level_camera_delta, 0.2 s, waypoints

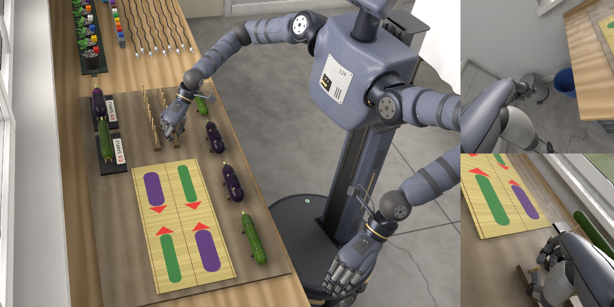R -121 1242 1373, -4 99 -10, -60 -11 -80, 5, tips 18 32 106, 18 62 108, 7 43 74, -10 40 66, -22 39 60. L 347 1070 713, 0 100 0, 76 0 65, 96, tips 15 12 123, 21 -106 124, 4 -106 125, -13 -107 122, -28 -104 102. Base. Camera 2042, 4 69 72, 100 -6 0

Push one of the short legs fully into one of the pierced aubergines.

R500505500500500500501t500500500i500499500m500500500r500500500l500500500 L500500500 B500500500
